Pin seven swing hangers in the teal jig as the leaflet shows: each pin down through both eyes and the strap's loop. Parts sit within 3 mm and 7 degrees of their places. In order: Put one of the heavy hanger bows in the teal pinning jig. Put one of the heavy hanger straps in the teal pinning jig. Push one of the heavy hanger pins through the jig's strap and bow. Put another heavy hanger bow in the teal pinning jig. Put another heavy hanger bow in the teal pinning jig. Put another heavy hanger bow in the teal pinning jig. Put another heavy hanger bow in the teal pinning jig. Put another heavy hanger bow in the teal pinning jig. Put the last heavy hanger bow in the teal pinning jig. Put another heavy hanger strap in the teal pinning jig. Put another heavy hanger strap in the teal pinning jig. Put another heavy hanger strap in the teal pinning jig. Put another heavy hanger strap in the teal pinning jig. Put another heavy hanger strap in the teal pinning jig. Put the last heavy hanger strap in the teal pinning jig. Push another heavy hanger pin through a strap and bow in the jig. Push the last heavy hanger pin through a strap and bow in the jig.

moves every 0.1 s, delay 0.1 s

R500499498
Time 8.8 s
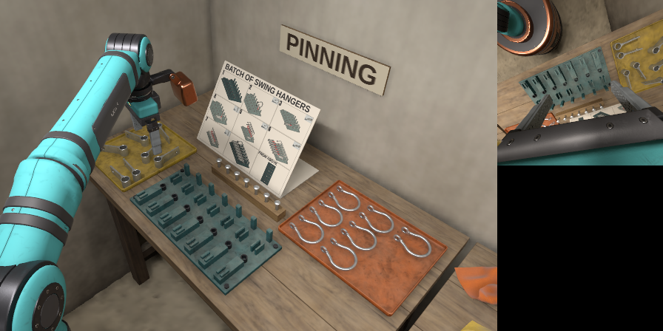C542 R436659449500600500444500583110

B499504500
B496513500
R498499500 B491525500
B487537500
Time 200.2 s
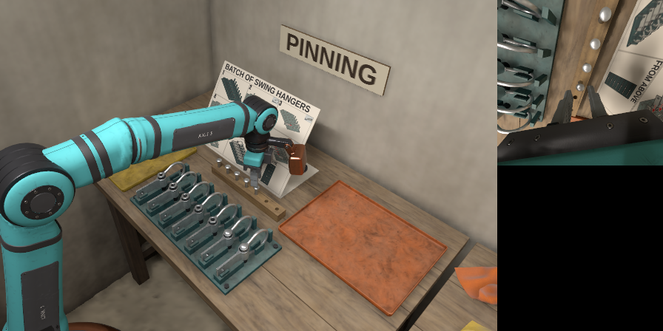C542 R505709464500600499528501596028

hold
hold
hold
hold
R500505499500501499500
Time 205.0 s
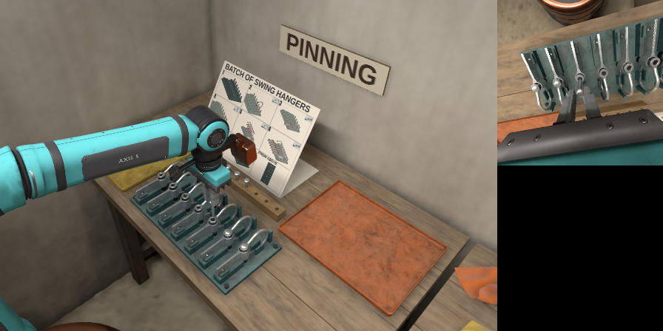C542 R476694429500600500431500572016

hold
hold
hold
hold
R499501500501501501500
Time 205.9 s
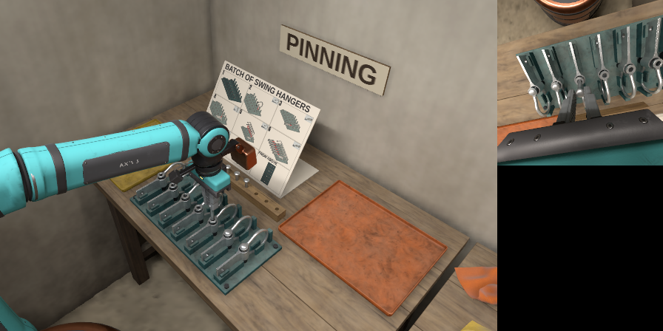C542 R475697428499600502432498573016

R499518499
R499521499
R499521500
R499519500
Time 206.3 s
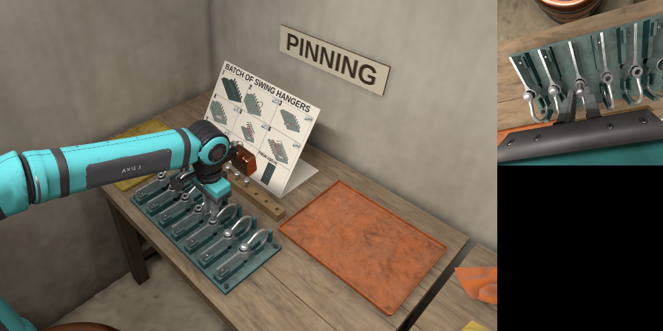C542 R475703428499600502432498573016

R499516500
R499513499
R499511499
hold
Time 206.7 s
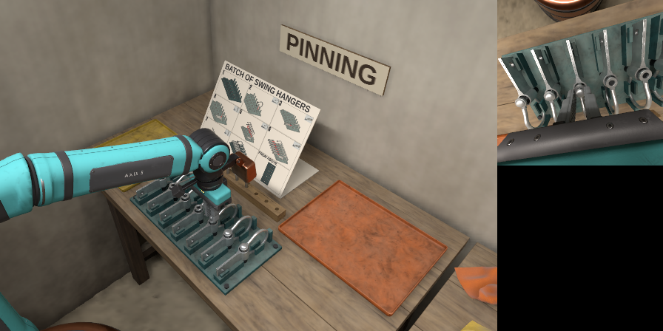C542 R475709428499600502432498573016

hold
hold
hold
R500499500500500500515
R500499500500500500512
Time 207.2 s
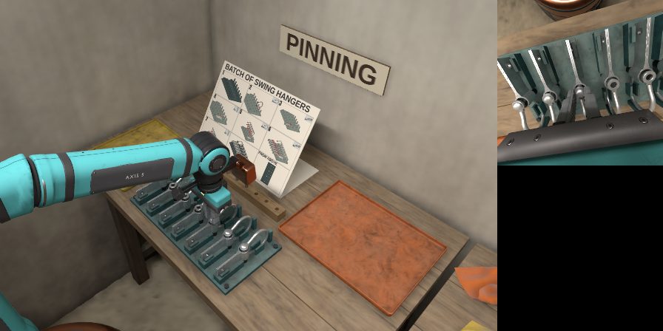C542 R475710428499600502432498573016

hold
hold
R499498499
R499493499
R500486501
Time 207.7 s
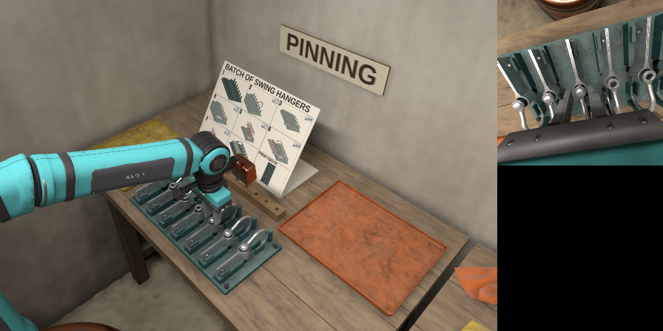C542 R475710428499600502432498573028

R504478507500502500500
R509474517500506500500
R517479531500519500500
R523487545499533500500
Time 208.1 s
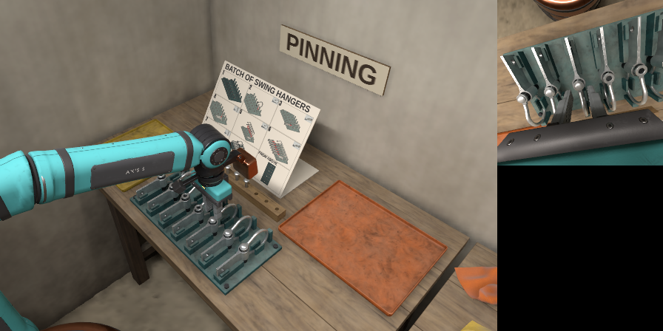C542 R476706429499600502432498574028

R529494555499547500500
R532498561499554500500
R533499563499558500500
R533500564499556500500
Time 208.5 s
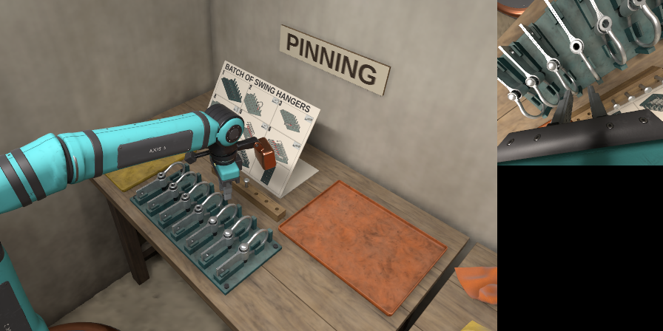C542 R485702446500600501472499596028

R531503559499543500500
R526508551500528500500
R518514535500514500500
R511518521
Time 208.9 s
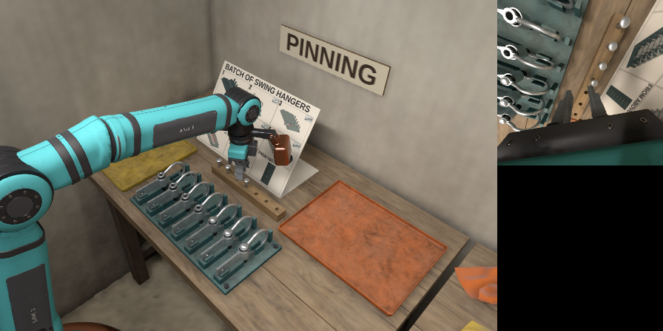C542 R495703466500600499523501597028

R505516510
R502513504
R500507501
R500504499
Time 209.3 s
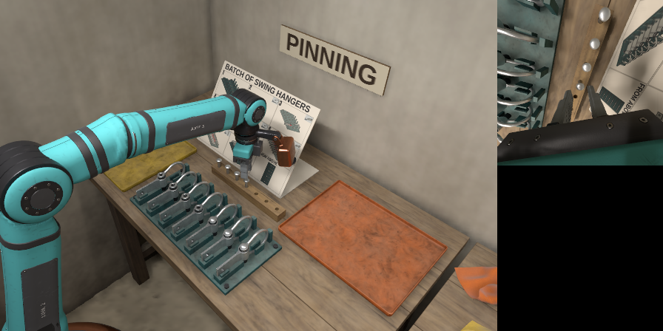C542 R498708471499600499528501596028

hold
hold
hold
R499499499
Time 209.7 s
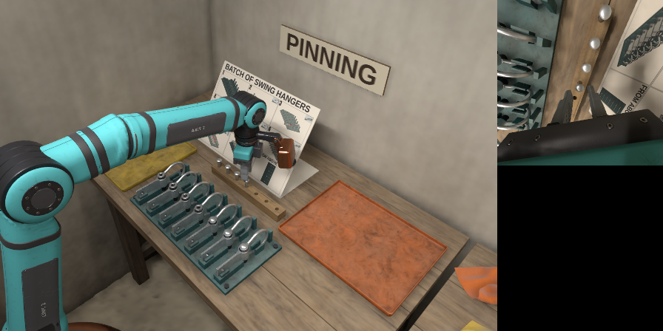C542 R498710472500600500528500596028

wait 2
R499502499
R500506499501500499500
R500510499
R500512499
R500510499
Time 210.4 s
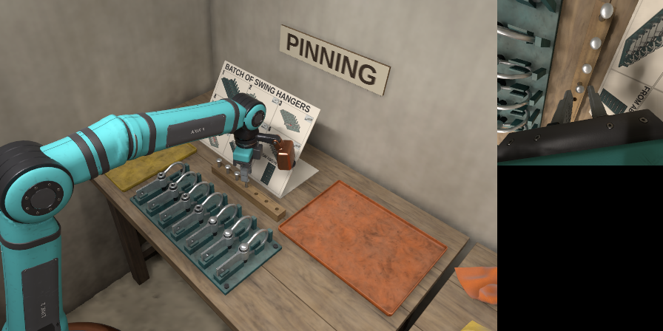C542 R498712472500600500528500596028

R499508499
hold
R499502499
hold
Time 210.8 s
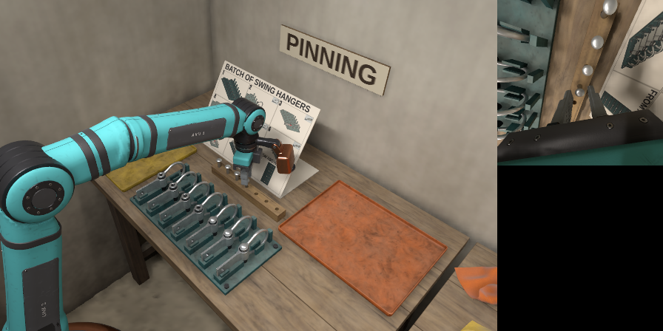C542 R498715472500600500528500596028

R500499499500500500472
hold
hold
hold
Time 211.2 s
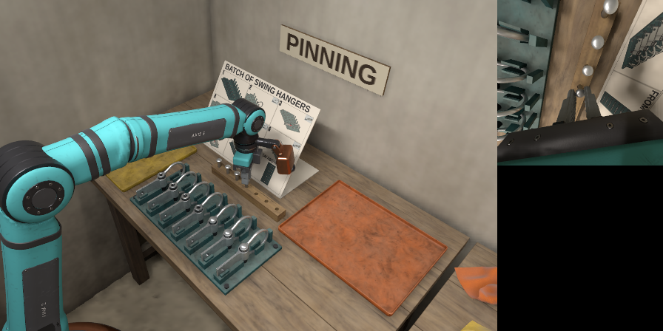C542 R498715472500600500528500596017

R499498499
R499493499
R499487499
R500479499
R500473499
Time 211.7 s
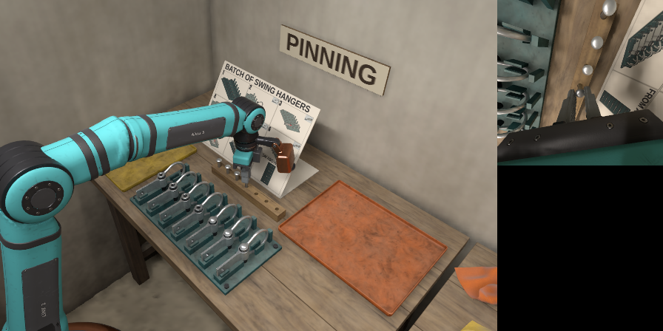C542 R498713471500600500528500596016

R498467498
R496466496
R493471493
R492479492
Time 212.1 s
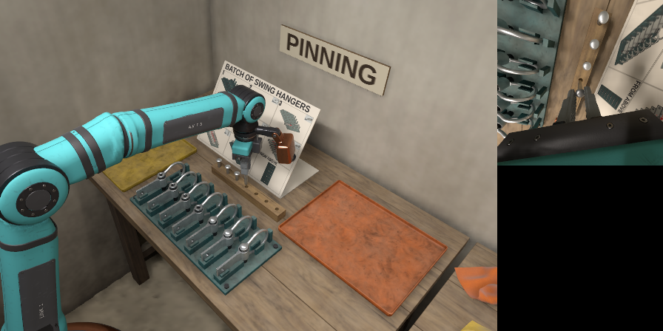C542 R498704471500600500528499596016

R493488493
hold
hold
hold
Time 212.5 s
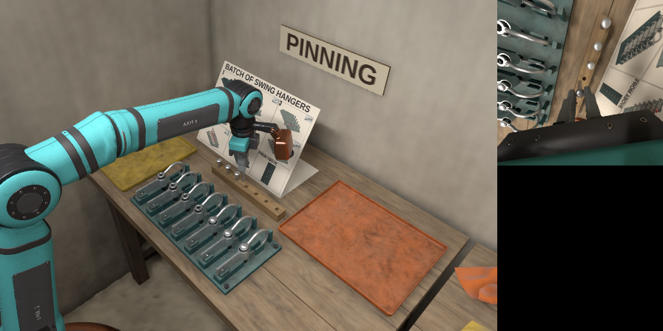C542 R496700469500600500528500596016

hold
R498492497
R494486494
R484479485500499500500
R474476476500495500500
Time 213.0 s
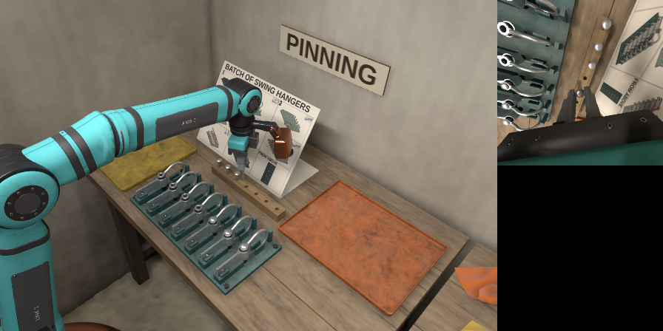C542 R495698469500600500528500596016

R468478470500482500500
R467482468500467500500
R467488468500454500500
R466491467500446500500
